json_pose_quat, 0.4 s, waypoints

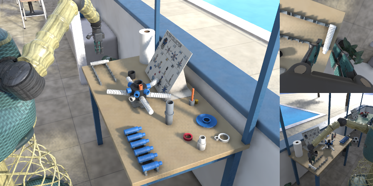R 905 111 927, 0 -1 -100, 61 79 -1, 37. Base. Camera -445 -1096 1775, 69 44 -57, 53 -85 -2
{"arm": {"position": [0.905, 0.111, 0.927], "rotation": [0.001, -0.323, -0.946, 0.004], "gripper": 0.037}, "base": [0.000, 0.000, 0.000]}

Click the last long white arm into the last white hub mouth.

{"arm": {"position": [0.909, 0.115, 0.913], "rotation": [-0.002, -0.318, -0.948, -0.001]}}
